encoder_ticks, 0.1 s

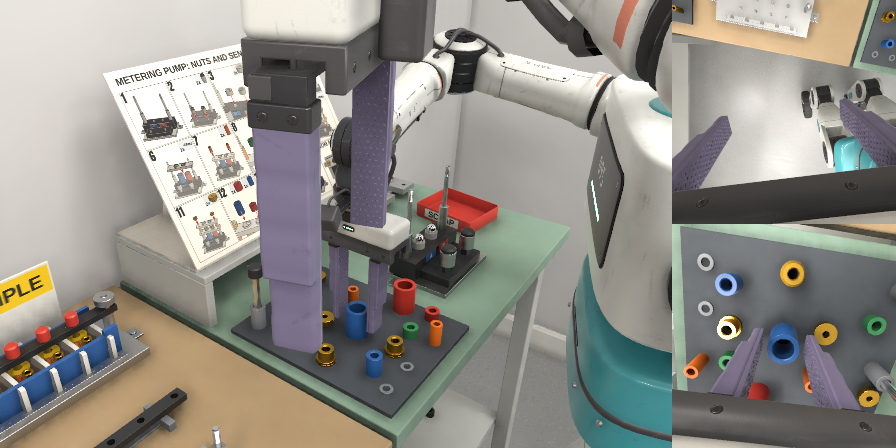R joints 99 22 -101 102 -84 81 8, 417 -49 41, 0 0 -100, 95 -33 0, 48. L joints 162 54 -121 97 -47 115 -139, 330 320 366, 0 0 -100, 0 -100 0, 128. Torso joints 329. Base. Camera 240 609 549, 27 -84 -47, -95 -31 0
3172,2293,901,3211,1097,2968,2144,48,3891,2668,666,3154,1509,3358,467,128,329,0,0,2048

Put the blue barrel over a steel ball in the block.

3172,2293,901,3211,1097,2968,2144,8,3891,2668,666,3154,1509,3358,467,128,329,0,0,2048
